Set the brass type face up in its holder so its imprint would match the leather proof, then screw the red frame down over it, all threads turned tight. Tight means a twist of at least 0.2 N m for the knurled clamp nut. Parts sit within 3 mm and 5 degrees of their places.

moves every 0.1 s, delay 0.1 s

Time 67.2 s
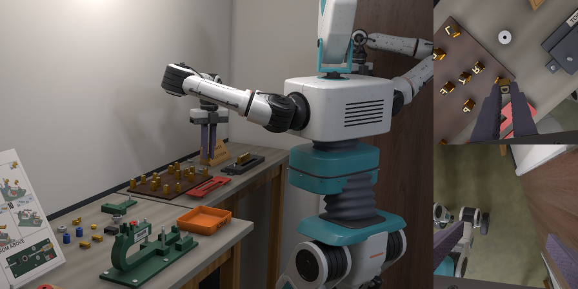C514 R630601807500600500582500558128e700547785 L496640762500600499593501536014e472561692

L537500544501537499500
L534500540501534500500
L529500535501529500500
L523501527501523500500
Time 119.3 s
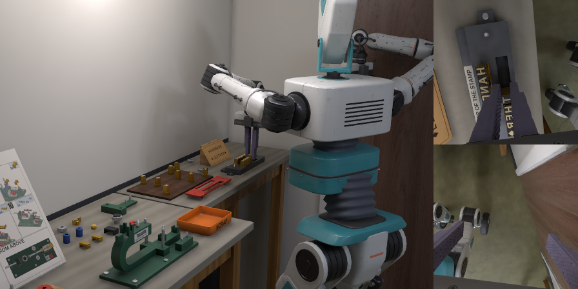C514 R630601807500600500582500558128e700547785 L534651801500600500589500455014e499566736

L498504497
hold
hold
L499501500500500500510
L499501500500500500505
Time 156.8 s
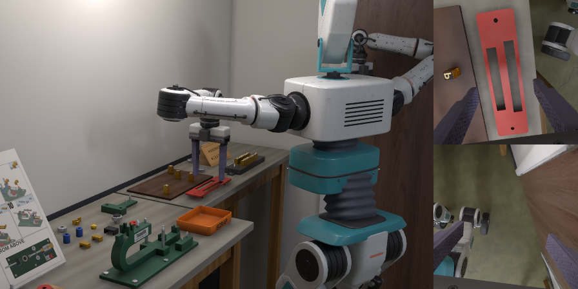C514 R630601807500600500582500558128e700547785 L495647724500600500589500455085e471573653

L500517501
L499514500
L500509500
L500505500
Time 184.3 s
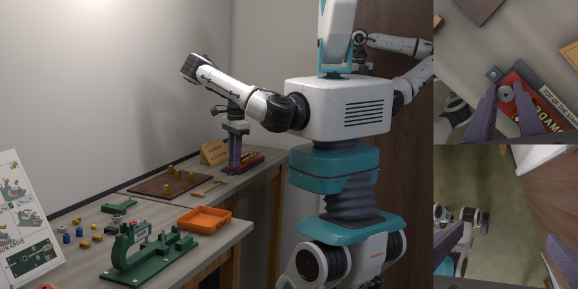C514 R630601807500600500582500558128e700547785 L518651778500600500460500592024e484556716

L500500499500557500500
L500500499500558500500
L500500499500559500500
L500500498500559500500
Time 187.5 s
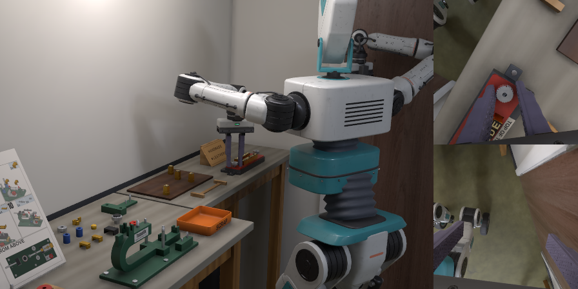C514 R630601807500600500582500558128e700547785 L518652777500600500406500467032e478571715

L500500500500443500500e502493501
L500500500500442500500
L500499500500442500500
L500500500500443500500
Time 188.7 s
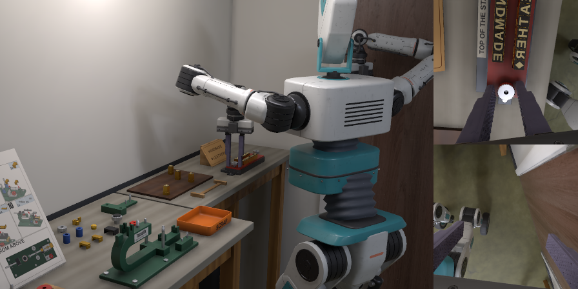C514 R630601807500600500582500558128e700547785 L518651777500600500599500486032e480565715

L500500500500443501500
L500499500500443501500
L501499500500443500500e503491500
L500500500500442500500
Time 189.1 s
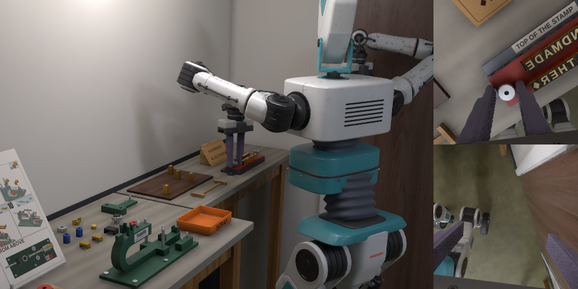C514 R630601807500600500582500558128e700547785 L518651777500600500574500567032e481562716

L499500500500442500500
L500500500500443500500
L500500500500443500500e505489502
L500500500500446500468
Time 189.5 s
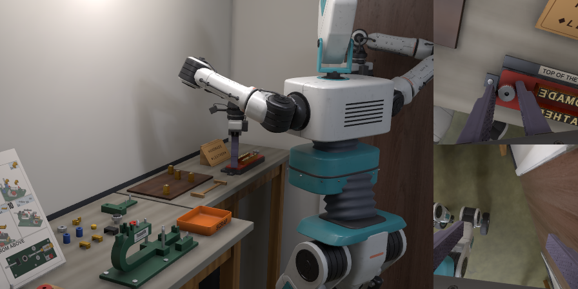C514 R630601807500600500582500558128e700547785 L518651777500600500495500600032e482559716

L500500500500467500500
L500500500500489500500
hold
hold
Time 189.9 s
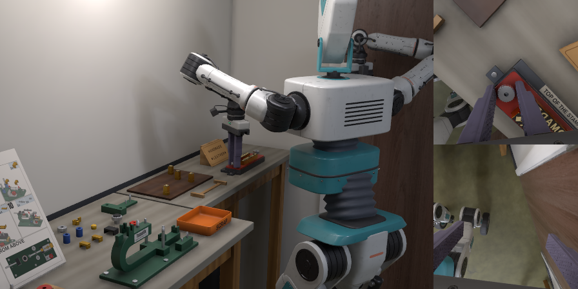C514 R630601807500600500582500558128e700547785 L518651778500600500455500589025e484556716

hold
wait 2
L500500499500525500500
L501500499500549500500
L501500499500557500500
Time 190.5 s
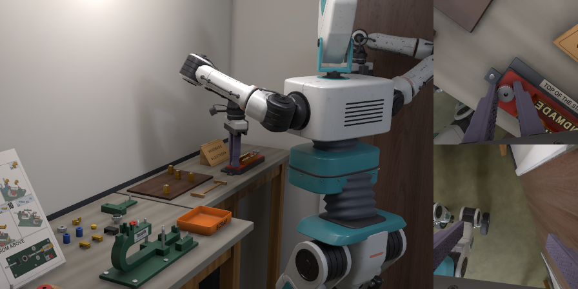C514 R630601807500600500582500558128e700547785 L518651778500600500480500598024e483557716

L501500499500558500500
L501500499500558500500
L501500498500558500500e498506499
L500500498500558500500
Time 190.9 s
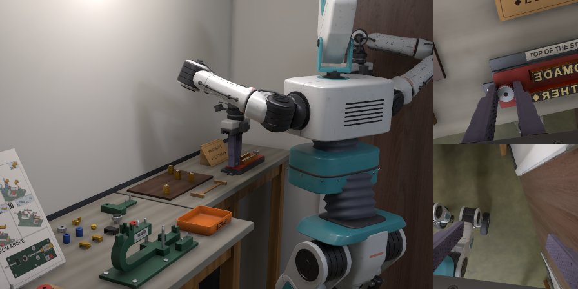C514 R630601807500600500582500558128e700547785 L518651778500600500563500578024e481561716

L500500498500558500500
L500500498499558500500
L500500497499558500500
L499500497499558500500e498504499
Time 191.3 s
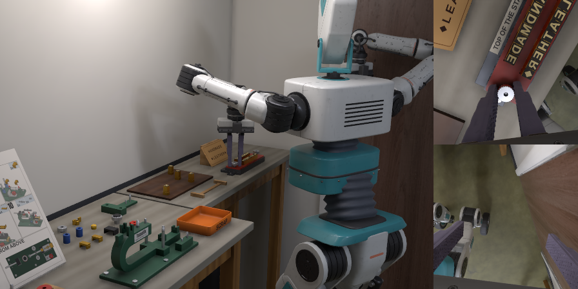C514 R630601807500600500582500558128e700547785 L518651778500600500600500501024e480564715

L499500497499558500500
L499500497500558501500
L498500498500558501500
L498500498499558501500e500503501
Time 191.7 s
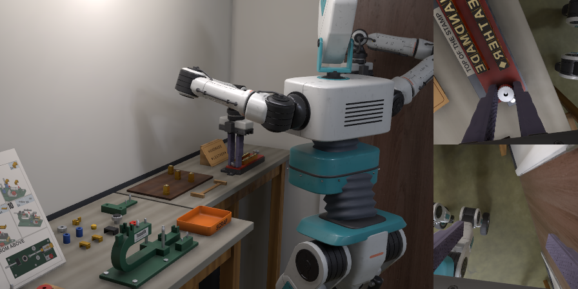C514 R630601807500600500582500558128e700547785 L518651778500600501564501423024e479567715

L498500498499558501500
L498500498499558501500
L498500499499558500500
L498500499500558500500
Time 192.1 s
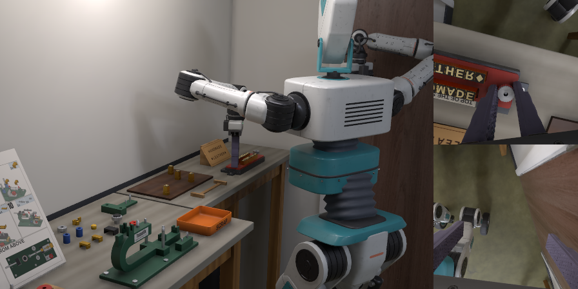C514 R630601807500600500582500558128e700547785 L518651778500600500492500400024e479569715

L498500499500558501500e500500500
L498500499500558501500
L498500499500558501500
L499500499500558501500
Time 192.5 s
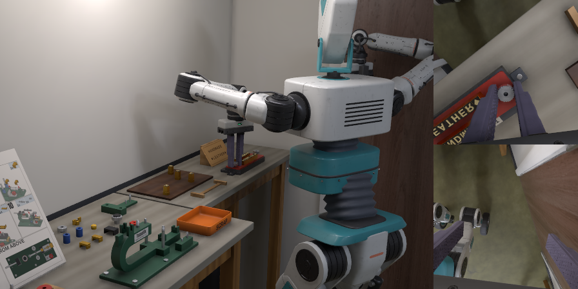C514 R630601807500600500582500558128e700547785 L518652777500600500412500453024e479570715

L499500500500554501510
L499500500500533500508
L499500500500511500500
hold
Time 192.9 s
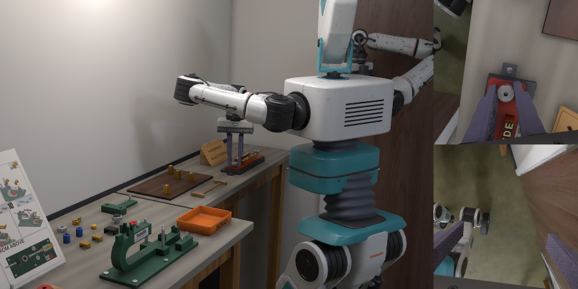C514 R630601807500600500582500558128e700547785 L518652777500600500401500514024e478573714

hold
hold
L500500500500496500500
L500500500500475500500e502495502
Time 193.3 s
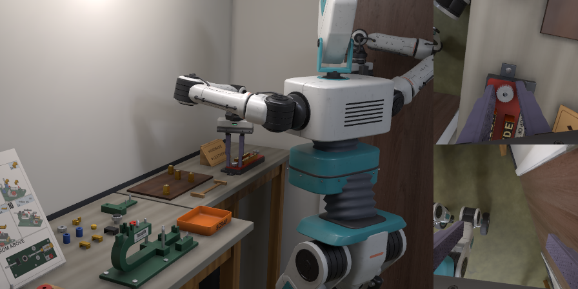C514 R630601807500600500582500558128e700547785 L518652777500600500401500514032e478573714

L500500500500453500500
L500500500500444500500
L501500500500443500500
L500500500500443500500e502496502
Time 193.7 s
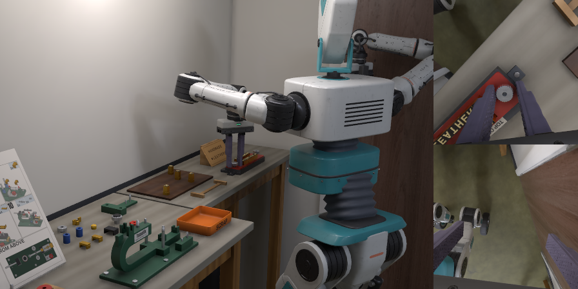C514 R630601807500600500582500558128e700547785 L518652777500600500415500447032e478571714

L500500500500443500500
L500499500500442500500
L500499500500442499500e501494500
L500500500500443499500
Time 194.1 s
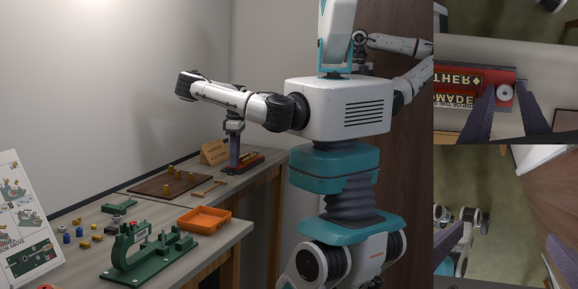C514 R630601807500600500582500558128e700547785 L518651777500600500488500401032e479569715

L500500500500443500500
L500500500500442500500
L500500500500442500500e502492500
L500500500500443500500
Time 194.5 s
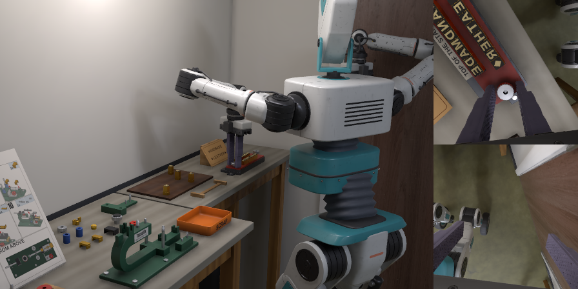C514 R630601807500600500582500558128e700547785 L518651777500600500569500428032e479567715

L500500500500443500500
L500500500500442500500
L500500500500442500500
L500500500500443500500e503491501
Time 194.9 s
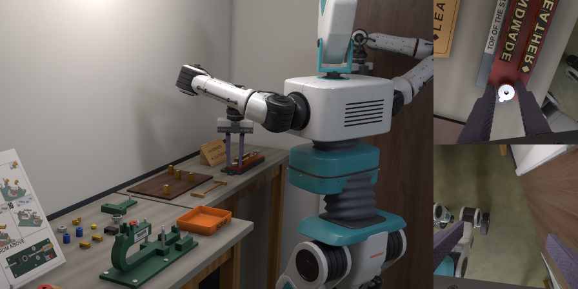C514 R630601807500600500582500558128e700547785 L518651777500600500600500508032e480565715

L500500500500443501500
L501499500500443500500
L500500499500443500500
L499500500500442500500
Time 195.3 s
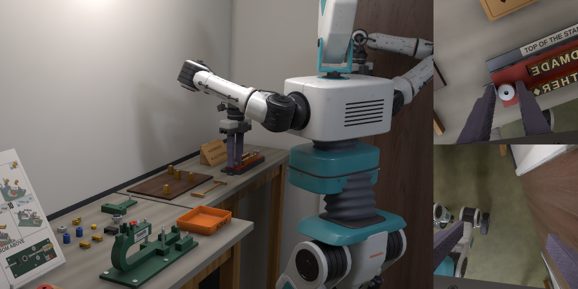C514 R630601807500600500582500558128e700547785 L518651777500600500557500582032e481561716

L500500500500442500500e505490502
L500500500500443500500
L501499500500447500468
L500499500500467500500
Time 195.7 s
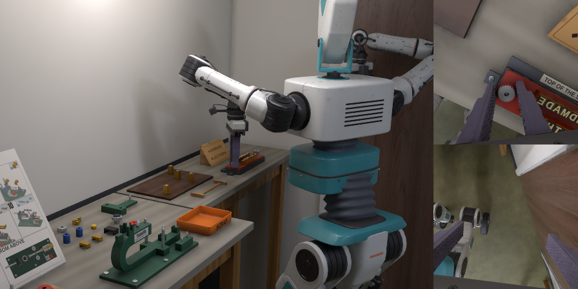C514 R630601807500600500582500558128e700547785 L518651777500600500483500599032e483557716

L500500500500489500500
hold
hold
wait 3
L501500499500525500500
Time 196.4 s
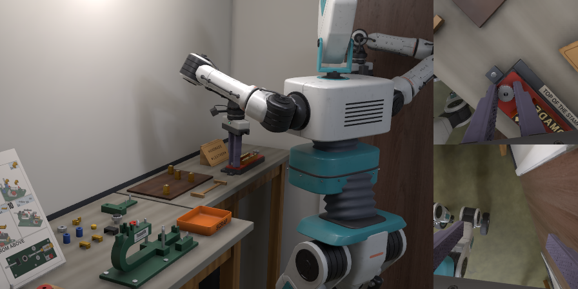C514 R630601807500600500582500558128e700547785 L518651778500600500455500589025e484556716

L501501499499549500500
L501501499499557500500
L501501499500559500500e497507499
L501501499500559500500
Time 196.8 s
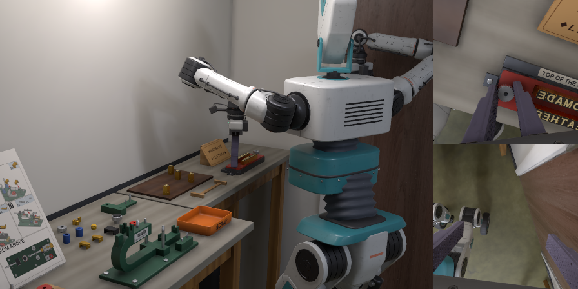C514 R630601807500600500582500558128e700547785 L518651778500600500511500599025e482559716

L501501498499559500500
L501501498499559500500
L500501498499558500500
L500501497499558500500
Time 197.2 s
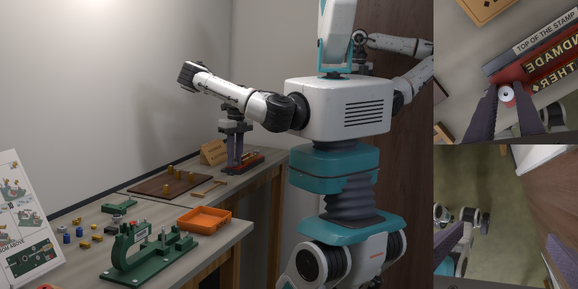C514 R630601807500600500582500558128e700547785 L518651778500600501585500553025e481562716

L500501497499559500500e498505499
L499501497499559500500
L499501497499558500500
L499501497499558501500
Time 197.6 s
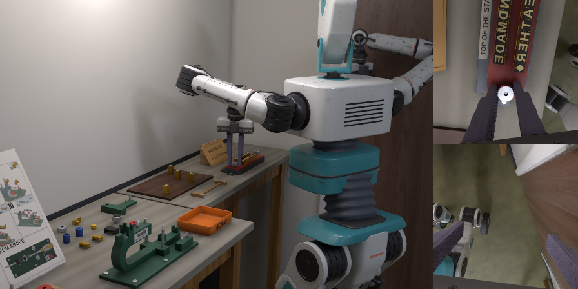C514 R630601807500600500582500558128e700547785 L518651778500600501598500479025e480565715

L498501497499559501500e499504500
L498501498499559501500
L498501498499558501500
L498501498500558500500
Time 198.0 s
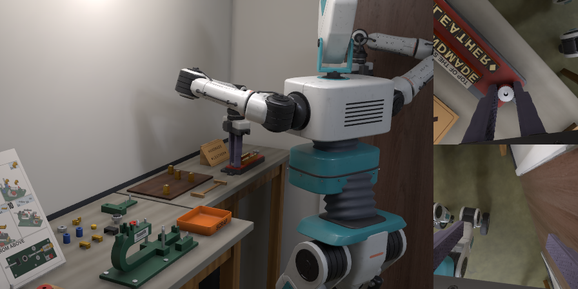C514 R630601807500600500582500558128e700547785 L518651778500600500545500411025e479568715

L498501498500559500500e499503499
L498501499500559501500
L498501499500558501500
L498501499500558501500
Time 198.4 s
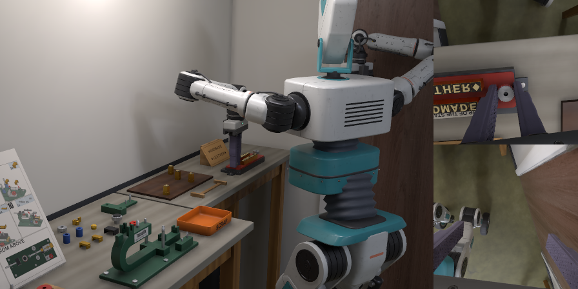C514 R630601807500600500582500558128e700547785 L518651778501600500460500408024e479570715

L498501500500558501500
L498501500500557501500e499502499
L499501500500553500510
L499501500500533500508
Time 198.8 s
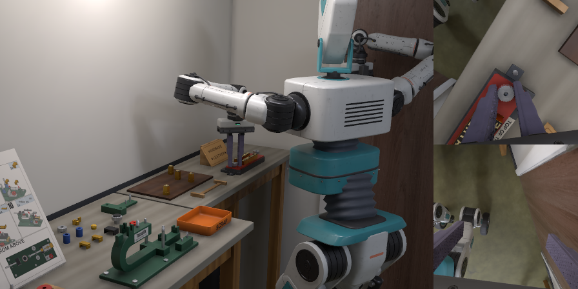C514 R630601807500600500582500558128e700547785 L518651777500600500403500474024e478572714

L499501500500511501500
hold
hold
hold
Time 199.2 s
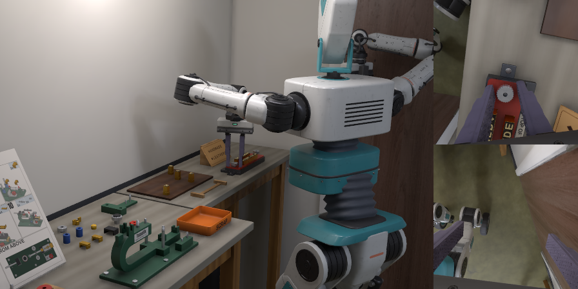C514 R630601807500600500582500558128e700547785 L518652777500600500401500514034e478572714

L501499500500496500500
L500499500500476500500
L500500500500454500500e500495499
L500500500500444500500
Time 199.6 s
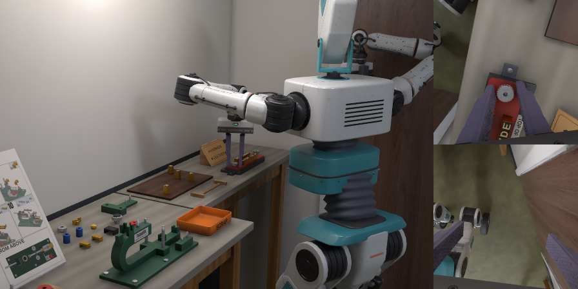C514 R630601807500600500582500558128e700547785 L518652777500600500400500498032e478572715

L500500501500442500500
L500500501500442500500
L500500500500443500500e501494500
L500500499500443500500
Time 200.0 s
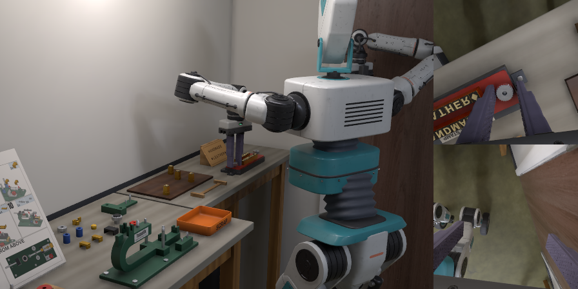C514 R630601807500600500582500558128e700547785 L518652777500600500438499422032e479571715

L501500500501442500500
L501500500501442500500
L500500500500443500500e501495500
L499500500500443500500
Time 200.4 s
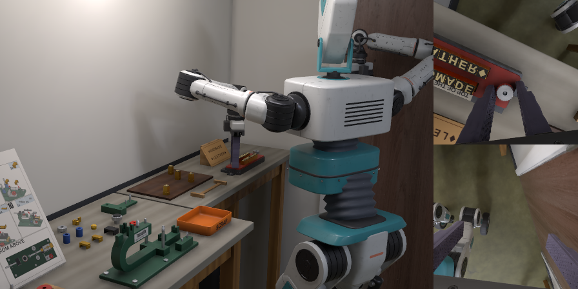C514 R630601807500600500582500558128e700547785 L518652777500600500521500402032e479569715

L499499500500443500500
L500499500500442499500e502493500
L500500500500442500500
L500500500500443500500
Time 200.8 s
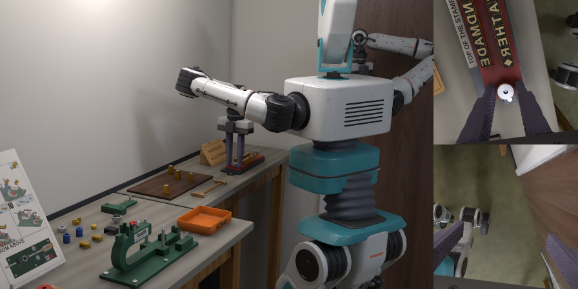C514 R630601807500600500582500558128e700547785 L518651777500600500589500454032e480566715

L501500500500443500500
L500500500500442500500e503493502
L500500500500442501500
L500500500500443501500
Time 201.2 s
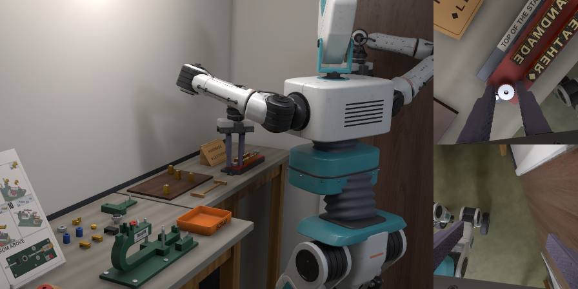C514 R630601807500600500582500558128e700547785 L518651777500600500592500540032e481563715

L500500500500443500500
L500500500500443500500e503490500
L500500500500443500500
L500500500500442500500
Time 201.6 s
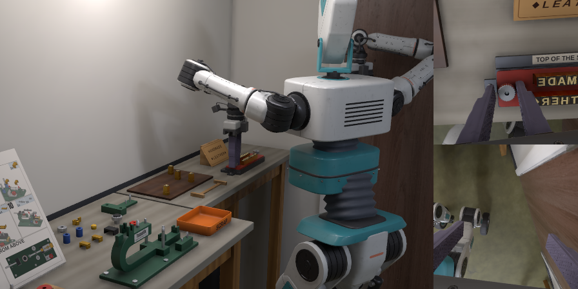C514 R630601807500600500582500558128e700547785 L518651777500600500527500596032e482560716

L500499500500446500467
L500500500500467500500
L500500500
hold
